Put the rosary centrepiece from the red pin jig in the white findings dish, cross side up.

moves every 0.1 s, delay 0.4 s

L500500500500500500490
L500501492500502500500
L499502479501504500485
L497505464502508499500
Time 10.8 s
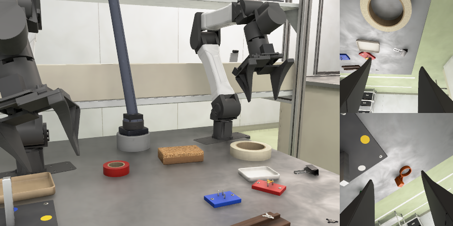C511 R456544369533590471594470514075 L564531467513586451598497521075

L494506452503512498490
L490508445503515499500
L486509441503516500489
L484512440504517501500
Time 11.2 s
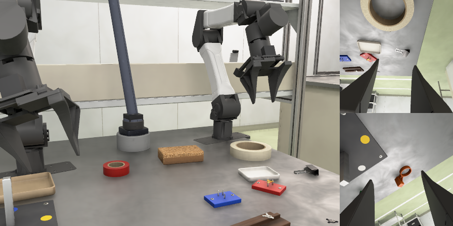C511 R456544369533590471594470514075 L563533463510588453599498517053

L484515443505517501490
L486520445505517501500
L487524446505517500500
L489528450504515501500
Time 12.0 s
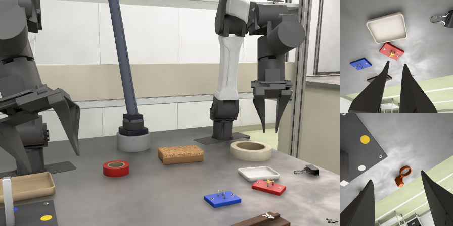C511 R456544369533590471594470514075 L555545422493593465597498476022

L496517492
L496511494
L496509498
hold
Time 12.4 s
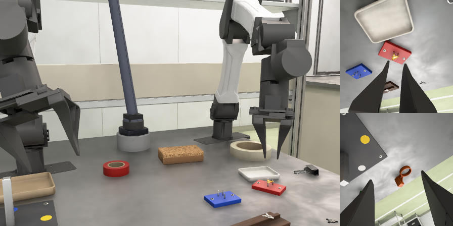C511 R456544369533590471594470514075 L553557413490595470595500468022

hold
L495516497501500502500
L493524494500499503500
L492525494
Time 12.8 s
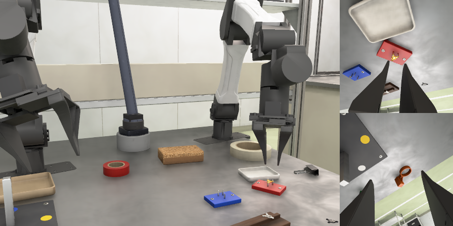C511 R456544369533590471594470514075 L553558411490595469595500468022

L493521495500500503500
L495517496
L497513498
L499507499
L500502500500500500500
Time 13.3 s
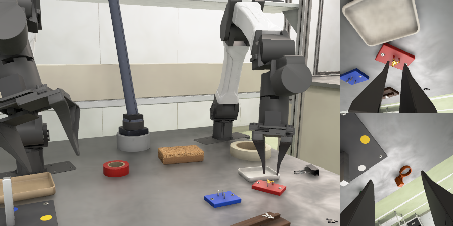C511 R456544369533590471594470514075 L552564410489594469595501469022

L499501499
hold
hold
L500501499500500500497
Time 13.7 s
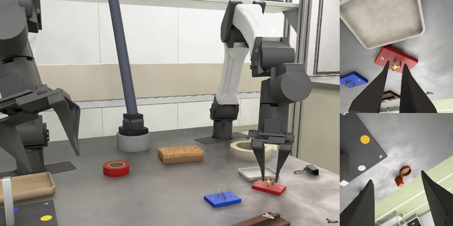C511 R456544369533590471594470514075 L552567408488594468595502469022

L500501499500500500496
hold
L500501499500500500497
hold
L499501499500501501497
hold
L498501500500500501497
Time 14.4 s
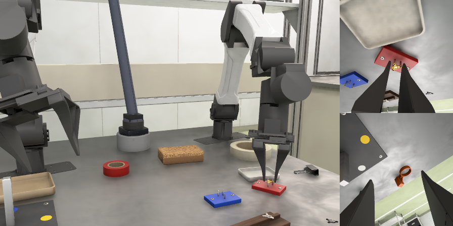C511 R456544369533590471594470514075 L552566408488594468595502469018

hold
hold
L499501500500500501496
L499501500500500501508
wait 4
L499495499499500501500
L499489499
L499485499498500500500
L499482500
L499480507499500501500
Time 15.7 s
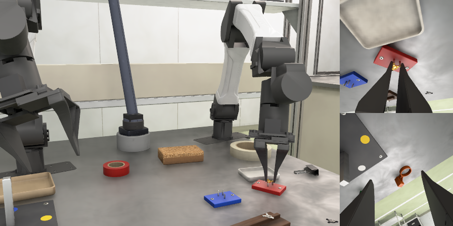C511 R456544369533590471594470514075 L552566408488594467595501469013

L498480513500500501500
L496482517
L497487522498500500500
L496494528
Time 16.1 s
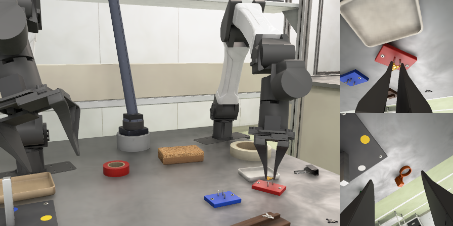C511 R456544369533590471594470514075 L552564409488594468595501469013

L496499529
L496504525
L497508520
L498512513499500501500
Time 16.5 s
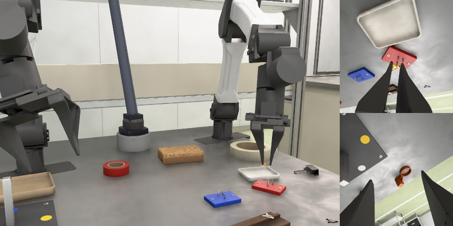C511 R456544369533590471594470514075 L551559416488594467595501468013

L498513506500499501500
L498509501500500500500
hold
hold
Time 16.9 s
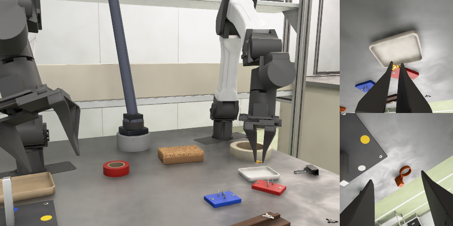C511 R456544369533590471594470514075 L550562425488594468595502468013

hold
L500510500
L501516499501500500500
L500517499
L500513499
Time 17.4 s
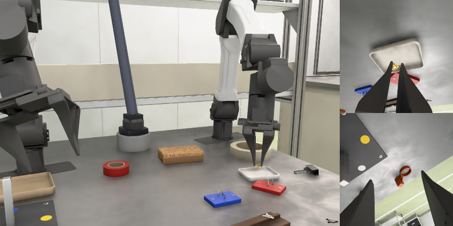C511 R456544369533590471594470514075 L550564426488594469595502469013

L500510500
L500509500
L501505500
L500501500500500500500
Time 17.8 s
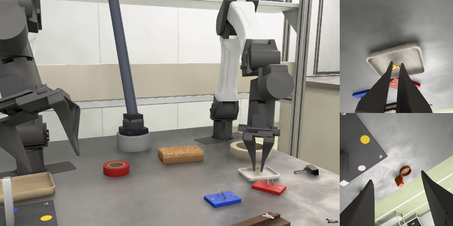C511 R456544369533590471594470514075 L550568426488594469595502469013

L500501499
hold
hold
L501501499500500500510
L500501499500500500505
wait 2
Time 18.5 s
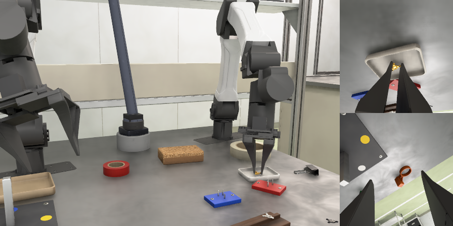C511 R456544369533590471594470514075 L550569425488594469595502469013

L501497499
L501490498499500500500
L500481499498501500512
L499471501497501500500
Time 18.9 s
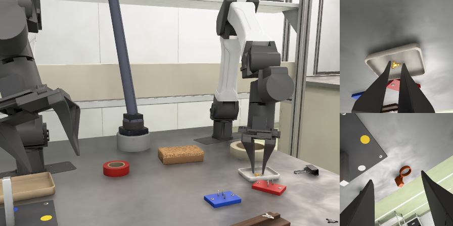C511 R456544369533590471594470514075 L550569425488594468595502469018

L499462505496501501540
L500455510495500501540
L498454514494500502523
L499458516495500502500
L499467514496500502500
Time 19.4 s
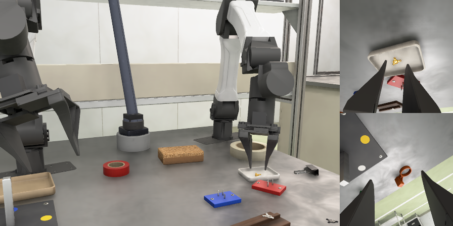C511 R456544369533590471594470514075 L550565426488594469595502468030

L500475511
L500483507497501501500
hold
hold
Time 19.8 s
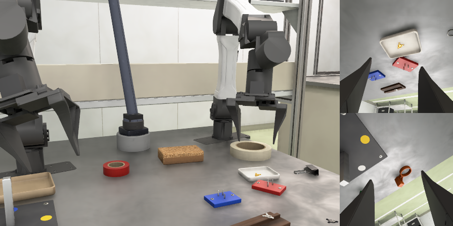C511 R456544369533590471594470514075 L550549431487592464595502469074

hold
L499495501
hold
hold
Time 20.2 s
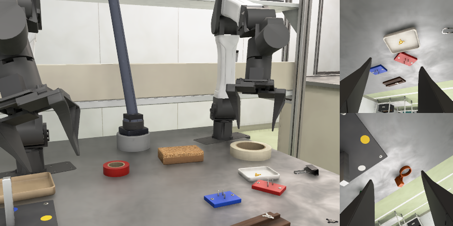C511 R456544369533590471594470514075 L550544434486591462595501468074

hold
hold
hold
hold
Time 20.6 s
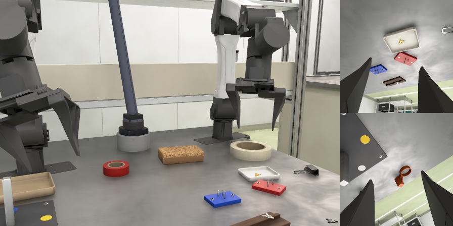C511 R456544369533590471594470514075 L550544434486591462595501469074

hold
hold
hold
hold
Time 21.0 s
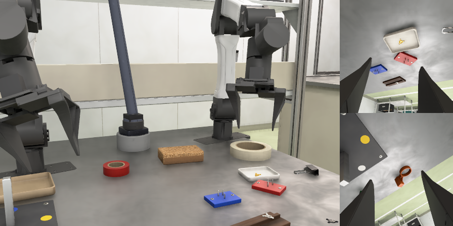C511 R456544369533590471594470514075 L550544434486591462595501469074

done
